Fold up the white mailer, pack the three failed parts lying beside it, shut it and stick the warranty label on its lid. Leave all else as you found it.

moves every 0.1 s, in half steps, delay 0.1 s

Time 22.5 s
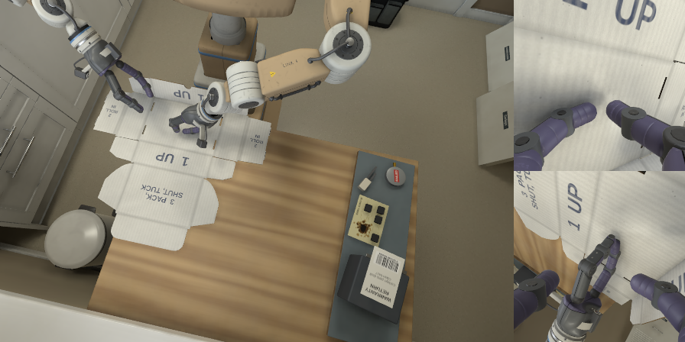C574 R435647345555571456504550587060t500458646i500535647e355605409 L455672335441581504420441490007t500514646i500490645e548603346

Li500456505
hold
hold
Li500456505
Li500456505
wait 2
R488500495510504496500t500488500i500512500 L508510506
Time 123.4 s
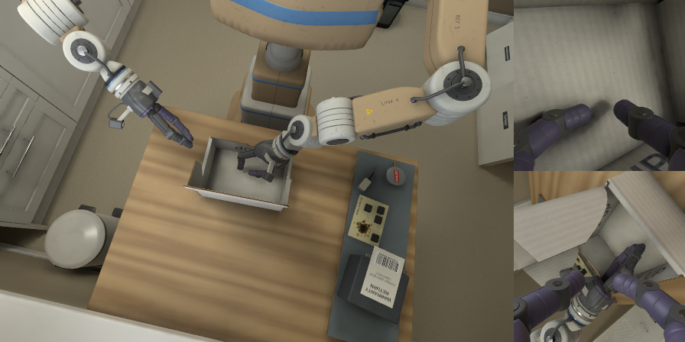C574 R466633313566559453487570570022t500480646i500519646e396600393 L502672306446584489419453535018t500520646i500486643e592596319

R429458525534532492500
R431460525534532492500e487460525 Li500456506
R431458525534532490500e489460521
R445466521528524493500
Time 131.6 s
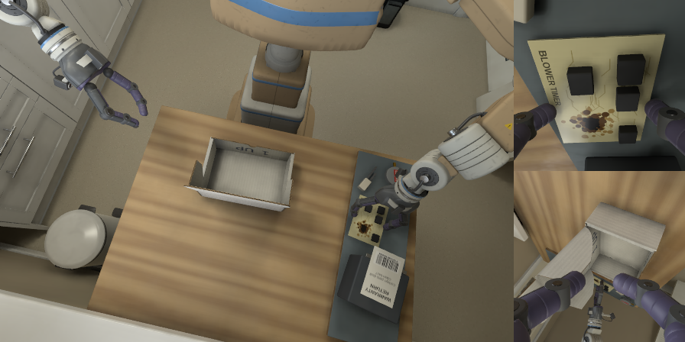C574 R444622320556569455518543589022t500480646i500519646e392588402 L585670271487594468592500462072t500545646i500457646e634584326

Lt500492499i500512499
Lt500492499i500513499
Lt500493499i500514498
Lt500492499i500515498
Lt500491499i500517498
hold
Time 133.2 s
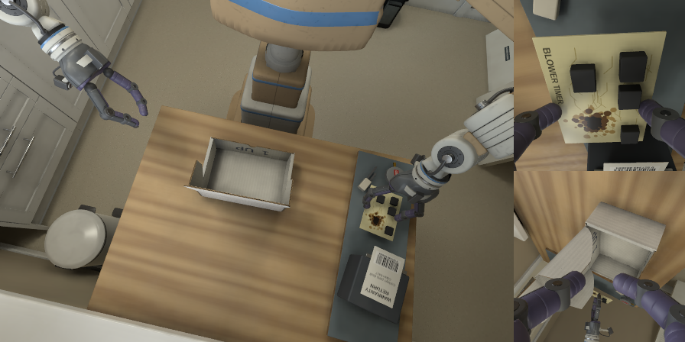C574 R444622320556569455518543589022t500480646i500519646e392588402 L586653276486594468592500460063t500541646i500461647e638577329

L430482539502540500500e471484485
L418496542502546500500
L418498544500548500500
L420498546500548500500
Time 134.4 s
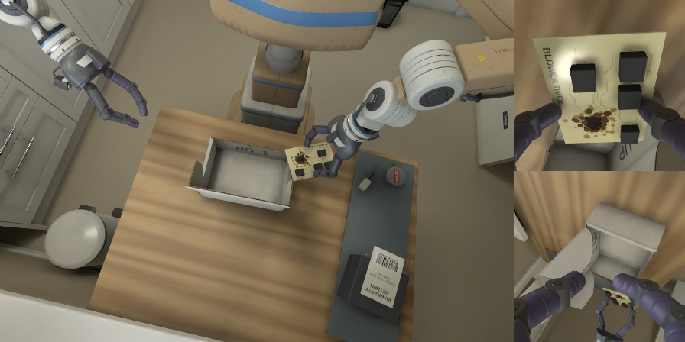C574 R444622320556569455518542589022t500480646i500519646e392588402 L541648309467594494518500402063t500541646i500461647e616571320

L489498517
hold
hold
hold
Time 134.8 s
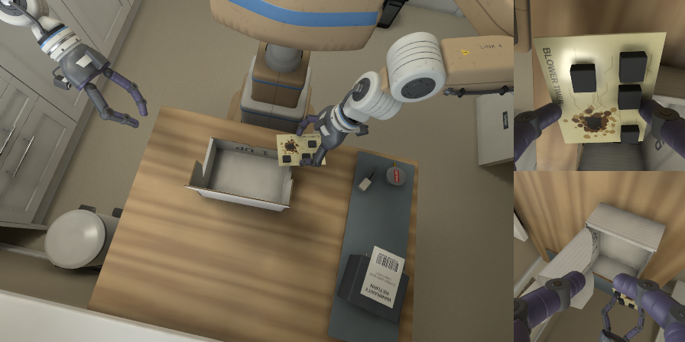C574 R444622320556569455518542589022t500480646i500519646e392588402 L536648314466594498505500400063t500541646i500461647e613572319

hold
hold
L504496502
hold
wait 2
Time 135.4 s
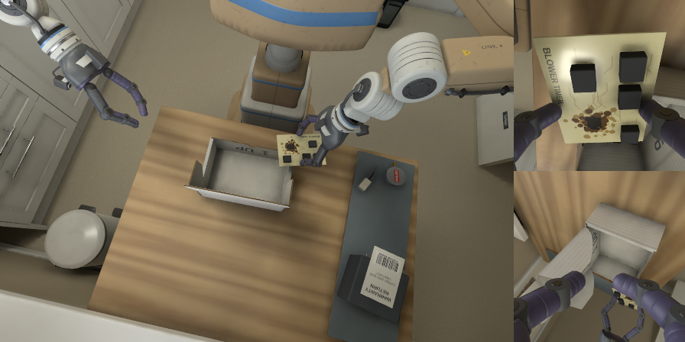C574 R444622320556569455518542589022t500480646i500519646e392588402 L536648314466594498506500400063t500541646i500461647e613571319

L466500504
L430502507
L412502510
L416500504
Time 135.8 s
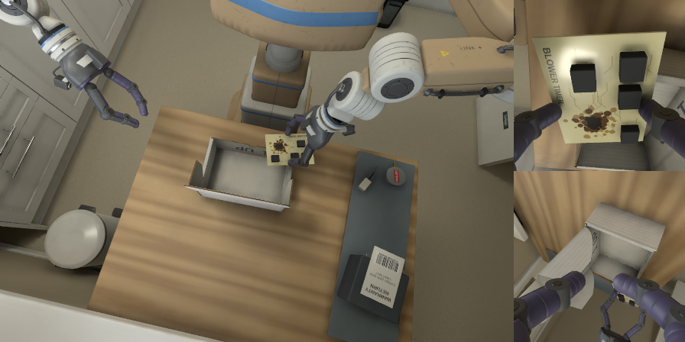C574 R444622320556569455518542589022t500480646i500519646e392588402 L526648315466594498506500400063t500541646i500461647e605572318

L429502483
L444504461
L463506442
L479512435
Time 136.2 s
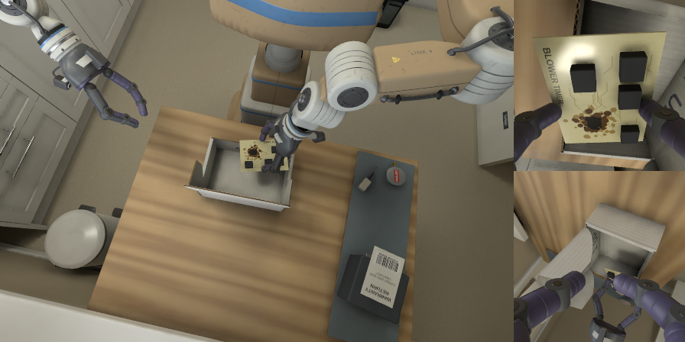C574 R444622320556569455518542589022t500480646i500519646e392588402 L511650309466594499505501400063t500541646i500461647e589573319

L488530453
L497552476
L502562492
L504564500
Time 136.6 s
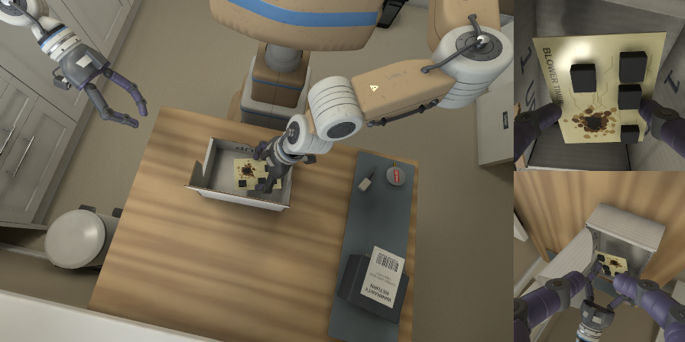C574 R444622320556569455518542589022t500480646i500519646e392588402 L509658300466594499506501400063t500541646i500461647e583577320

L504554502
L504540502e492522502
L502528502
L502518502
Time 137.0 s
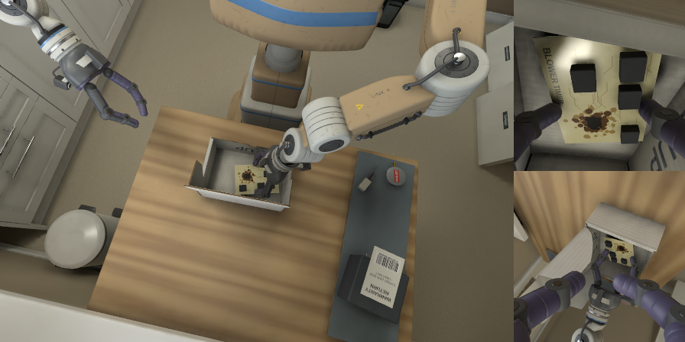C574 R444622320556569455518543589022t500480646i500519646e392588402 L509670300466594498505500400063t500541646i500461647e581584320

hold
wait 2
L502498502
Lt500494500i500511499
Lt500501500i500501500
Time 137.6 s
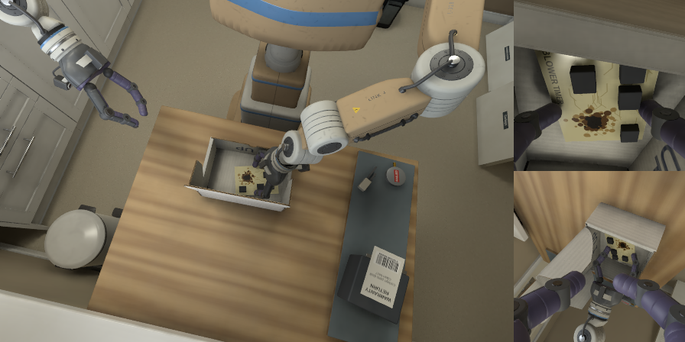C574 R444622320556569455518542589022t500480646i500519646e392588402 L509672300466594498506500400063t500541646i500461647e581586320

Lt500506500i500493500
Lt500507500i500491500
Lt500507500i500490500
hold
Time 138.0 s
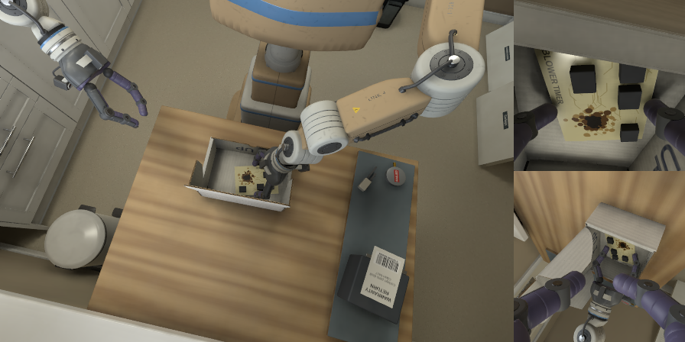C574 R444622320557569455518542589022t500480646i500519646e392588402 L509672300466594498506500400075t500546646i500455647e581586320

Li500499500
Lt500499500
Lt500499500
L504492502i500501500
L504460502
L502428502
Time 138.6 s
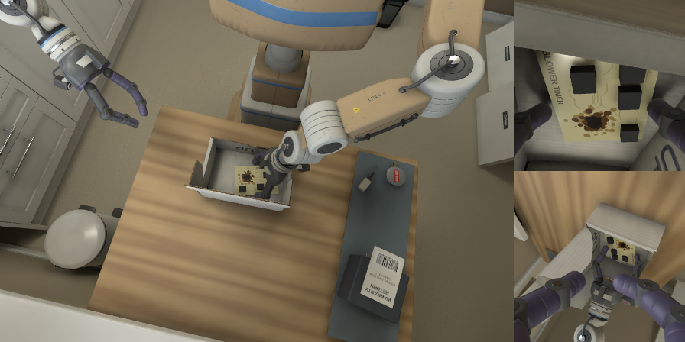C574 R444622320557569455518542589022t500480646i500519646e392588402 L509671300466594498506500400079t500548646i500452647e581586320

L504412506
L507414514
L518428541
L537450562
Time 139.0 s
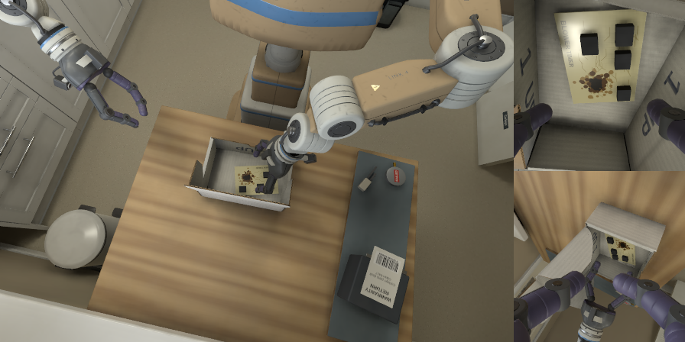C574 R444622320557569455518542589022t500480646i500519646e392588402 L509655301466594498506500400079t500548646i500452647e584576319

L567470553
L592486530e584486496
L605494509502496500500e598496499
L606498499502490502500e598504507
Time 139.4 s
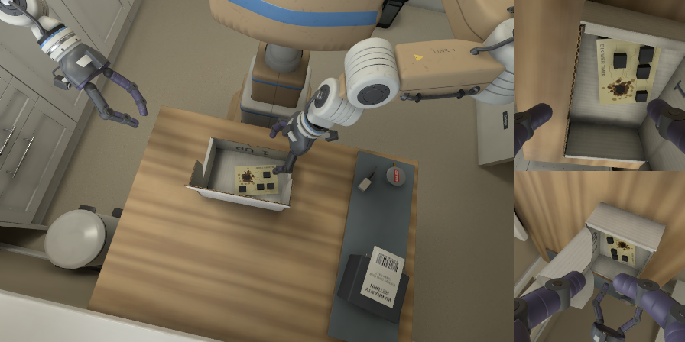C574 R444622320557569455518543589022t500480646i500519646e392588402 L522648311465594497506499400079t500548646i500452647e599571318

L606500497500484504500
L606500499498476504500
L606500501498470506500
L608500501496464508500
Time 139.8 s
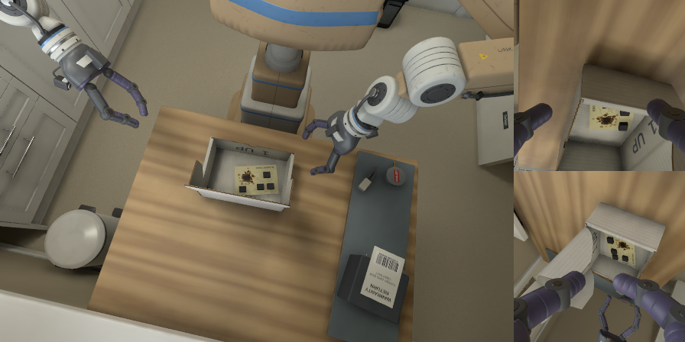C574 R444622320557569455518542589022t500480646i500519646e392588402 L544648310463593492518499402079t500548646i500453647e622573322

L608498501496464508500
L606498501498464508500
L606498501498468508500
L604500501498472506500
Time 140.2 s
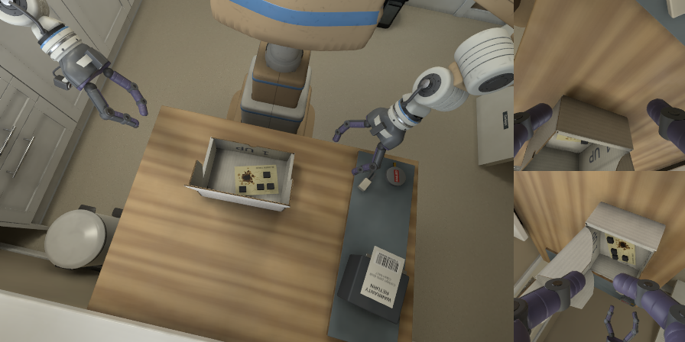C574 R444622320557569455518543589022t500480646i500519646e392588402 L567648310461590480544499410079t500548646i500453647e646577334

L602500501498478504500
L604498499498484502500
L602498499498486502500
L602498499498486502500
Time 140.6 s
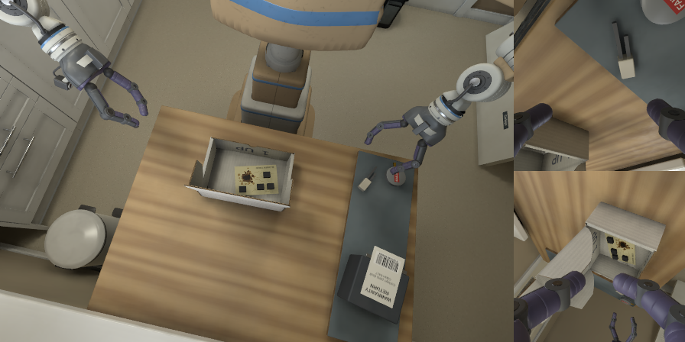C574 R444622320557569455518542589022t500480646i500519646e392588402 L590648309462588472558499419079t500548646i500453647e664581355

L604498499498486502500
L596498499500488502500
L560498501
L522498501500498500500
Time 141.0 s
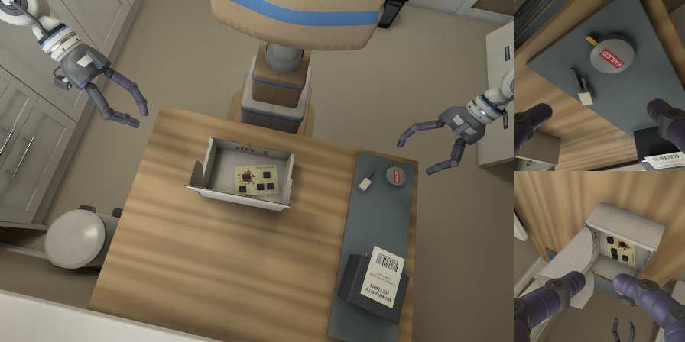C574 R444622320556569455518543589022t500480646i500519646e392588402 L611648309463587467566500425079t500548646i500453647e671583374

hold
hold
hold
hold
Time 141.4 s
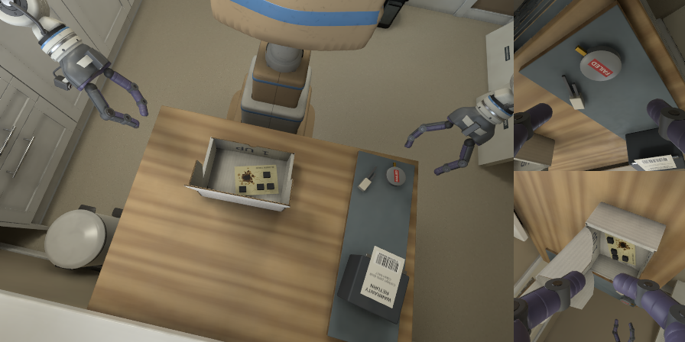C574 R444622320556569455518542589022t500480646i500519646e392588402 L614648309463587467567500425079t500548646i500453647e671583376

L498498502
L496496502
hold
hold
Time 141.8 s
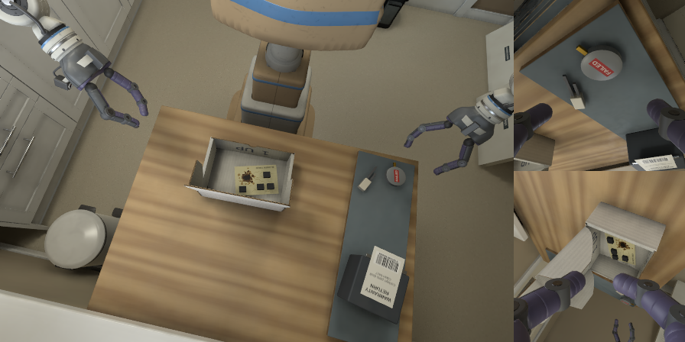C574 R444622320556569455518542589022t500480646i500519646e392588402 L614648309463587467567500426079t500548646i500453647e671583376

L500498502
hold
L498514498
L491544488500498500500
L485564483
L483568481
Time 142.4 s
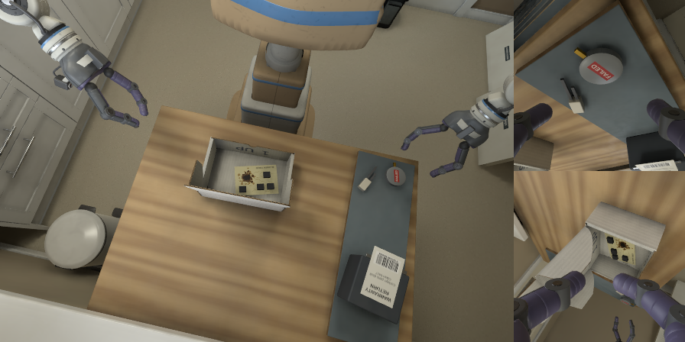C574 R444622320556569455518543589022t500480646i500519646e392588402 L613652307463587467567500426079t500548646i500453647e671583374

L483562483
L485552487
L488540491
L490526494
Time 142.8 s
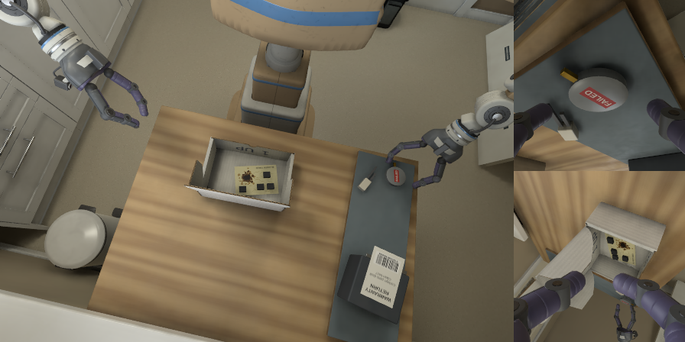C574 R444622320556569455518542589022t500480646i500519646e392588402 L609666303463587467567501426079t500548646i500453647e668585366

L494514496
L498504500
hold
hold
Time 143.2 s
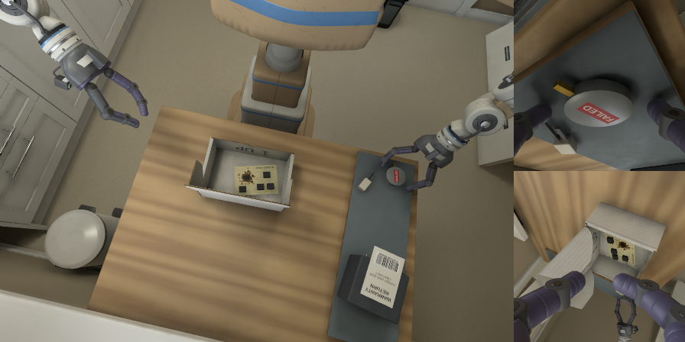C574 R444622320556569455518543589022t500480646i500519646e392588402 L608670302463587467567500426079t500548646i500453646e667586363

Lt500496500i500505500
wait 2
Lt500497500i500505500
Li500505500
Lt500496500i500505500
Lt500495500i500505500
Li500505500
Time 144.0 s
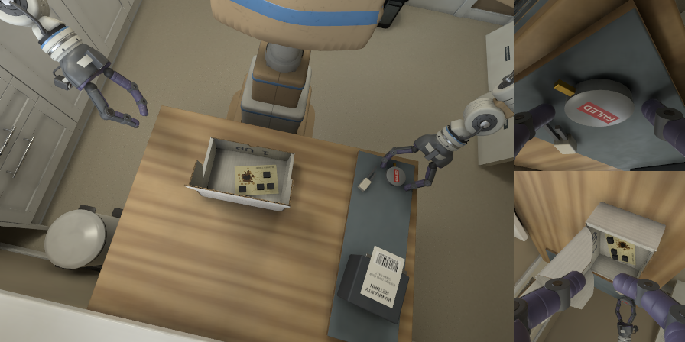C574 R444622320556569455518542589022t500480646i500519646e392588402 L608670302463587467567500426070t500542646i500456646e667586363

Lt500495500i500505500
Lt500495500i500500501
Lt500495500
Lt500495500i500499500
L500500502t500495500
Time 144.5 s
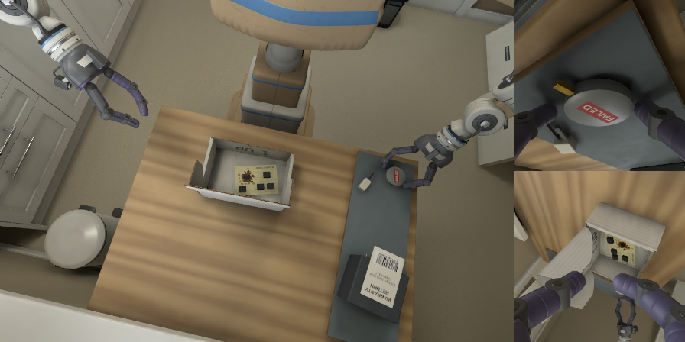C574 R444622320556569455518543589022t500480646i500519646e392588402 L608670302463587467567500426063t500536646i500457647e667586363

Lt500495500
Lt500495500
Lt500495500
L498500504500500500500t500495500
Lt500494499
hold
Lt500494500
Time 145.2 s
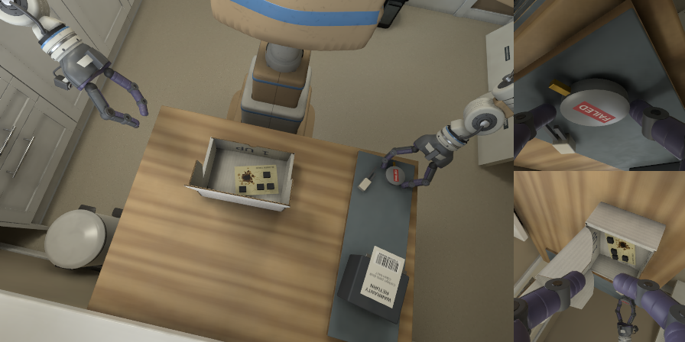C574 R444622320556569455518542589022t500480646i500519646e392588402 L608670302463587466567500426058t500531646i500456646e667586363

Lt500495500
hold
Lt500494500
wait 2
Lt500493499
hold
Lt500493499
Lt500496498i500505500
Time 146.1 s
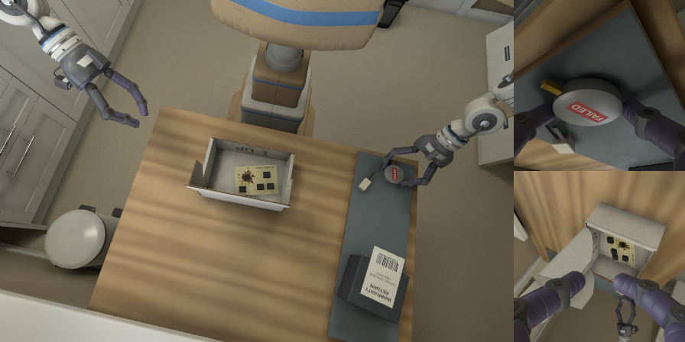C574 R444622320556569455518542589022t500480646i500519646e392588402 L608670302464587466568499426054t500526647i500456646e667586363

Lt500491497i500514499
Lt500486495i500522497
Li500522497
Lt500486496
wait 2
L506484506i500522497
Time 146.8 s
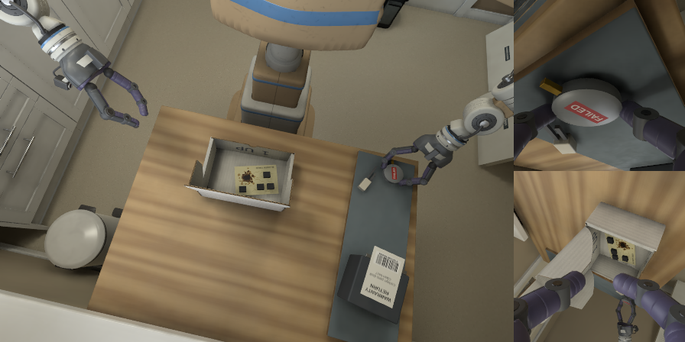C574 R444622320556569455518542589022t500480646i500519646e392588402 L608670302463587466567500426050t500524646i500458646e667586363

L513464511
L517440519
L523426525
L523420525
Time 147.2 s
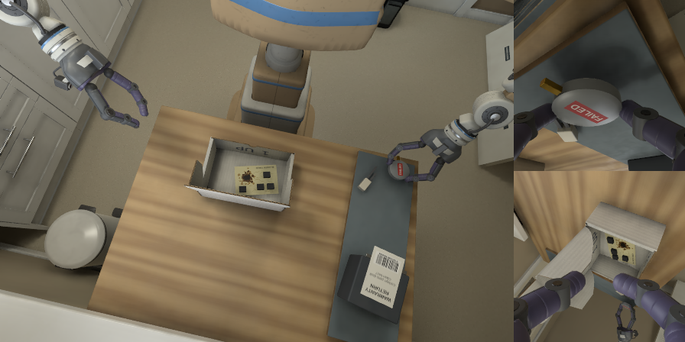C574 R444622320556569455518542589022t500480646i500519646e392588402 L610663304463587466567500426049t500524646i500458646e669585368

L513422523500502500500
L471446517500512500500
L426472510502520500500
L402488505502524500500
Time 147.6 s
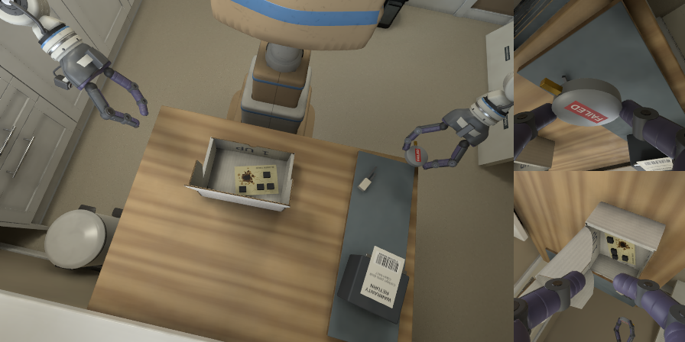C574 R444622320556569455518543589022t500480646i500519646e392588402 L611649309462586467565499424049t500524646i500458646e671583374

L396494503500526500500
L396496505500526500500
L396496505500526502500e452494412
L398496505500526502500e444494415
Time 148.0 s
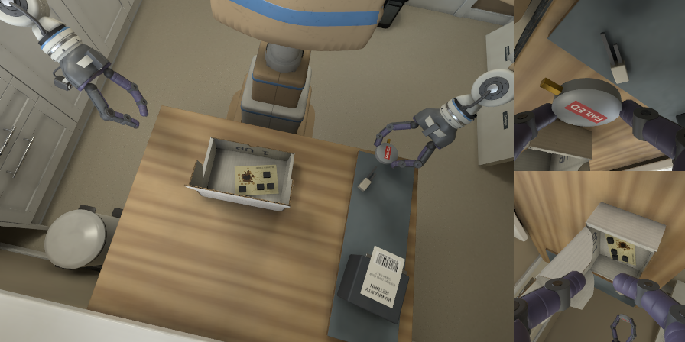C574 R444622320556569455518542589022t500480646i500519646e392588402 L589648309457587475550500413049t500524646i500458646e664582356

L398496505500526500500e434492415
L398498503500524500500
L400496503498524502500
L396496505498526502500
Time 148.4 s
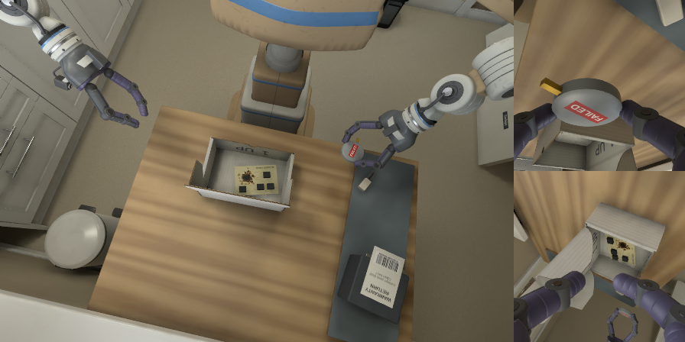C574 R444622320556569455518542589022t500480646i500519646e392588402 L566648310453587484532500405049t500524646i500458646e650581338

L396496505500526500500
L398498503500524500500
L408498502500522502500
L444496503498514502500
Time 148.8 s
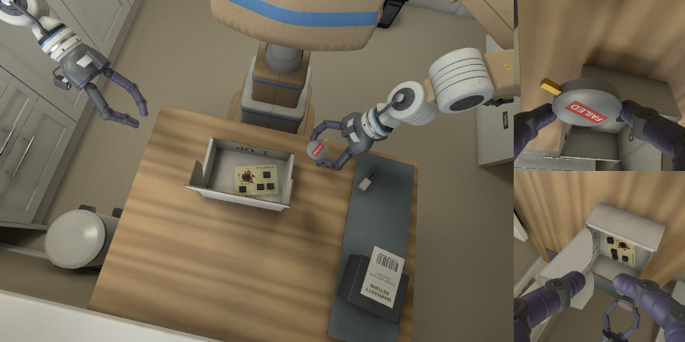C574 R444622320556569455518542589022t500480646i500519646e392588402 L543648310451587494514500401049t500524646i500458646e630581324

L482496503
hold
hold
hold
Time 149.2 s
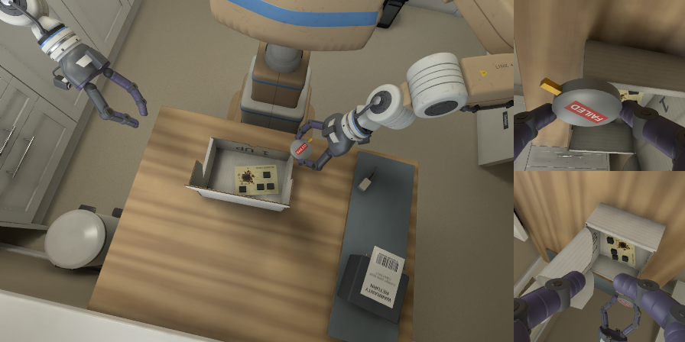C574 R444622320556569455518543589022t500480646i500519646e392588402 L536648310450587496507500400049t500524646i500458646e624581321

hold
L504498500
L506498500
hold
hold
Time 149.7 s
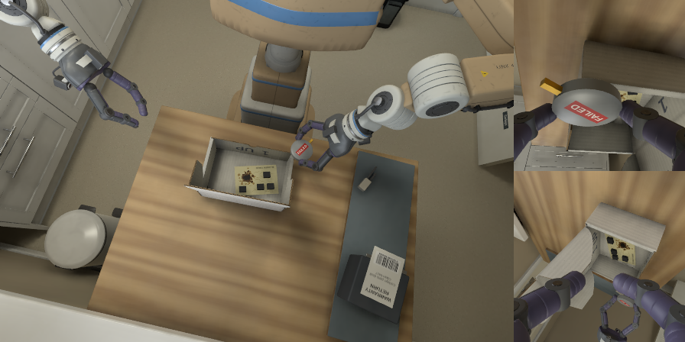C574 R444622320557569455518542589022t500480646i500519646e392588402 L536648310450587496507500400049t500524646i500458646e624581322

hold
L466498504e463490488
L432498505e429490477
L416496504500500500500e415498480
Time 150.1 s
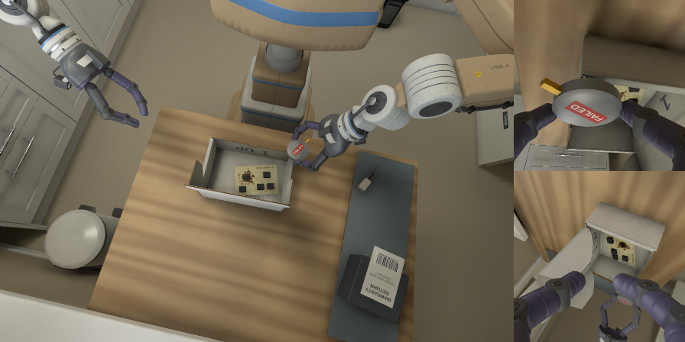C574 R444622320556569455518543589022t500480646i500519646e392588402 L531648310450587496507500400049t500524646i500458646e621581321

L418498504
L420498502
L424500496
L427502488
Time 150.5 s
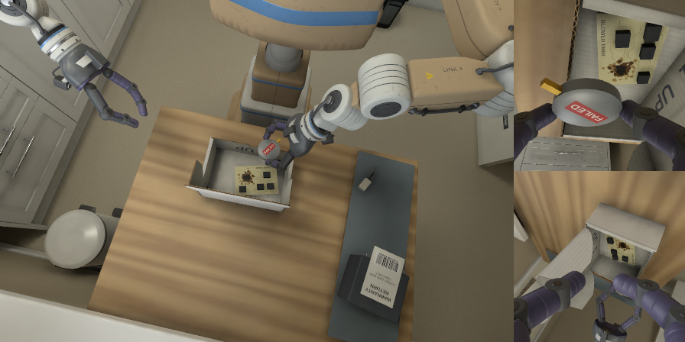C574 R444622320556569455518542589022t500480646i500519646e392587402 L513648310451587497507500400049t500524646i500458646e603580317

L431504481
L433504479
L433506479
L435510479
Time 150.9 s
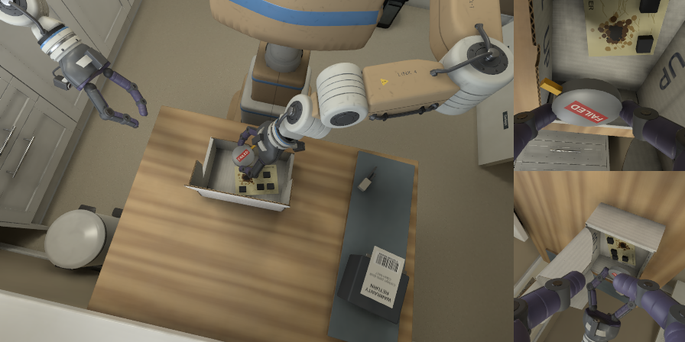C574 R444622320556569455518542589022t500480646i500519646e392587402 L497650306451587497507500400049t500524646i500458646e587581318

L443518481
L467538490
L490554496
L502562500
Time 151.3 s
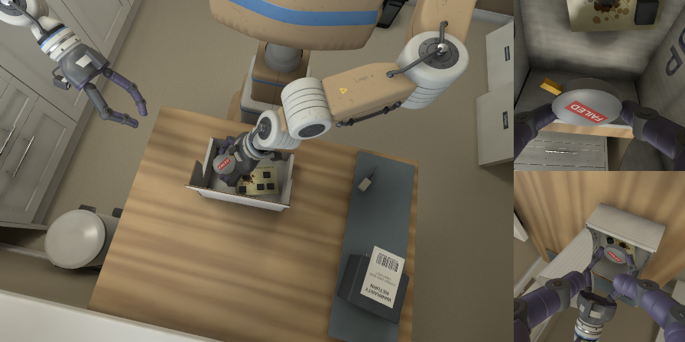C574 R444622320556569455518542589022t500480646i500519646e392587402 L487657302451587497507500400049t500524646i500458646e573584322

L504560502
L504550502
L504538502
L504526504
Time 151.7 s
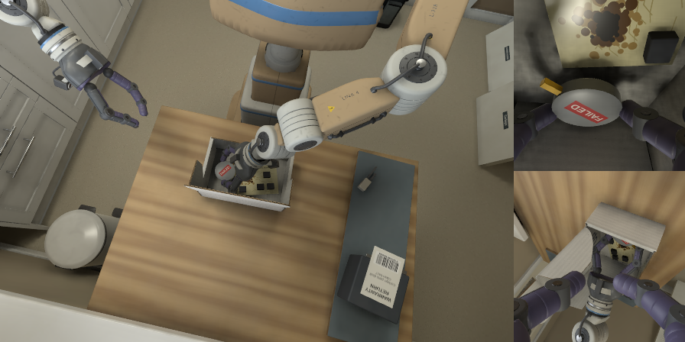C574 R444622320556569455518543589022t500480646i500519646e392587402 L487669302450587496507500400049t500524646i500458646e571592324

L502516502
L504508502
hold
hold
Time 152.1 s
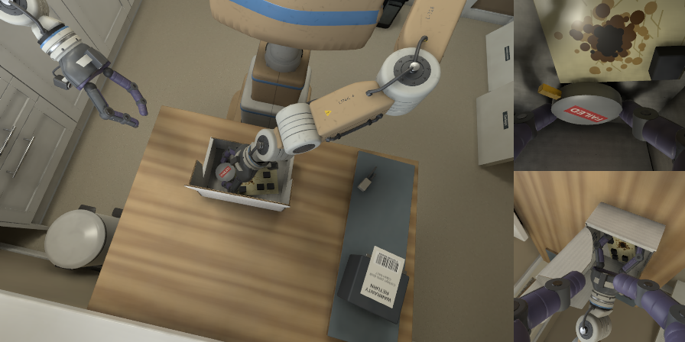C574 R444622320556569455518543589022t500480646i500519646e392587402 L487672302450586496507500400049t500524646i500458646e571594324

L502498502500500500500
hold
hold
L504498502
L502496502
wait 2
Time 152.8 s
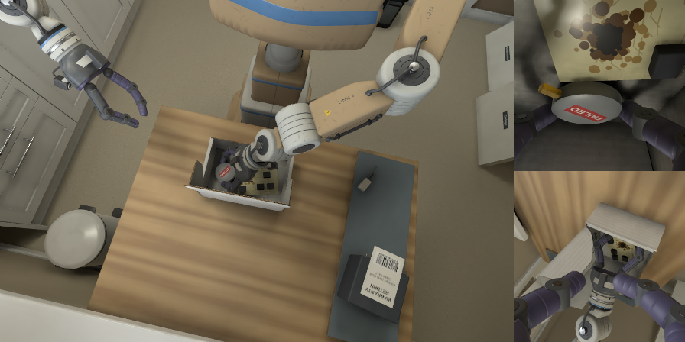C574 R444622320557569455518542589022t500480646i500519646e392587402 L486672302450586496507500400049t500524646i500458646e571594324

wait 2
Lt500491497i500516498
Lt500497499i500506500
Lt500501500i500499500
Lt500503500i500497500
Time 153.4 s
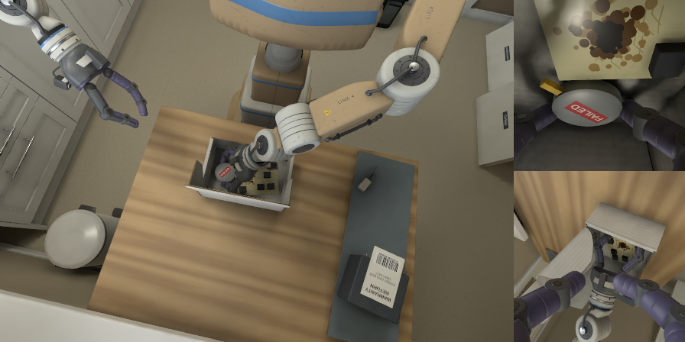C574 R444622320557569455518543589022t500480646i500519646e392587402 L486672302450586496507500400050t500524646i500458646e571594324

Lt500505500i500495500
Lt500518500i500493500
Lt500515500i500496500
Lt500510500i500501500
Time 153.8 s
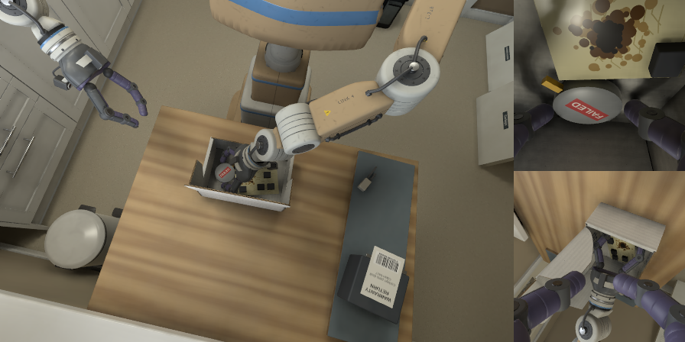C574 R444622320557569455518542589022t500480646i500519646e392587402 L486672302450586496507500400063t500532646i500453646e571594324

Li500506500
Li500508500
L504492504
L506462504
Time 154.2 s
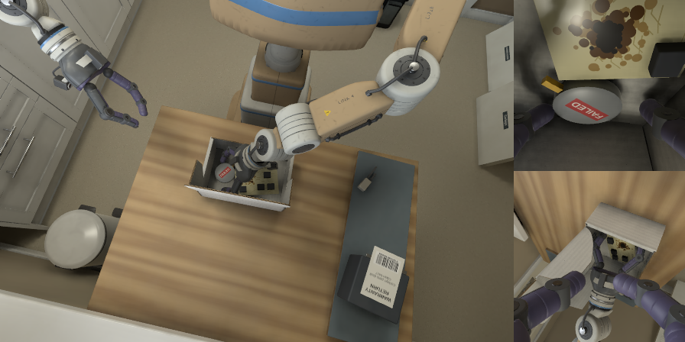C574 R444622320557569455518542589022t500480646i500519646e392587402 L486672302450586496507500400070t500542646i500455646e571594324

L506430502
L508412504
L516410509
L547434520
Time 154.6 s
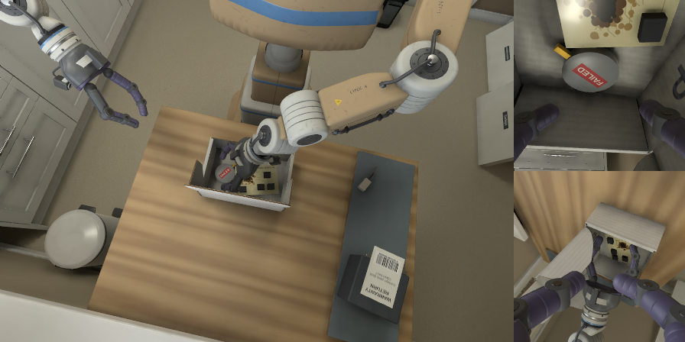C574 R444622320557569455518542589022t500480646i500519646e392587402 L487660302450586496508500400066t500542646i500459646e573587322

L580456532
L600474537
L606484533
L611490527
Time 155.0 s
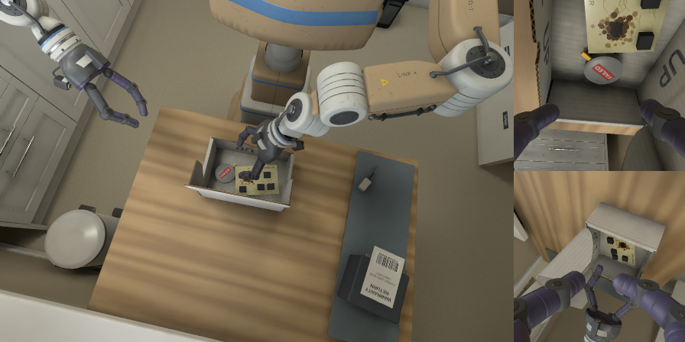C574 R444622320557569455518542589022t500480646i500519646e392587402 L501649307450586495508499400066t500542646i500459646e590582318

L613494517502500498500e602498503
L612498507502498498500e601498511
L612500499502494500500e601498519
L614500492502482500500
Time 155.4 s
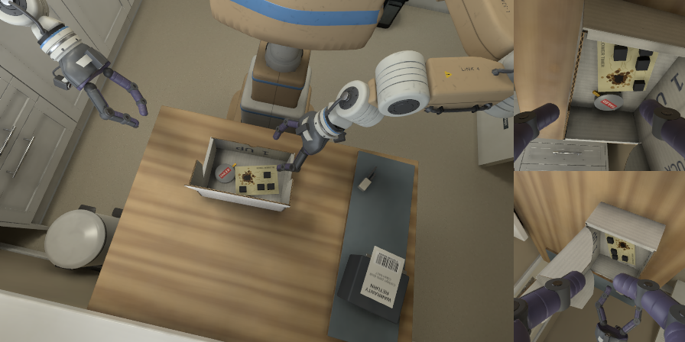C574 R444622320557569455518542589022t500480646i500519646e392587402 L525648311450586495509499400066t500542646i500459646e613582319

L612500491502470500500
L610498491502458498500
L612500491502452498500
L610498489500454500500
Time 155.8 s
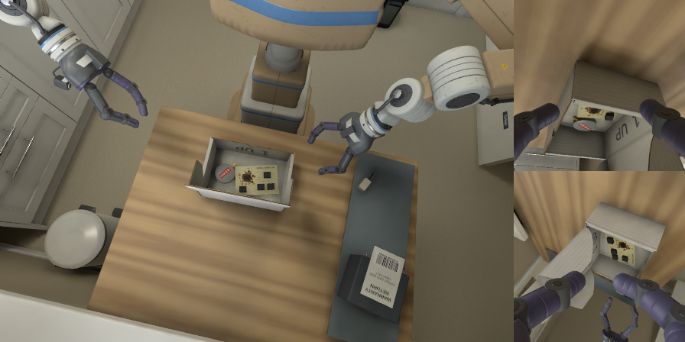C574 R444622320557569455518542589022t500480646i500519646e392587402 L549648308452587485530500405066t500542646i500459646e635582327

L608498489500460500500
L610500489500468500500
L609500487500474498500
L607498487500478498500
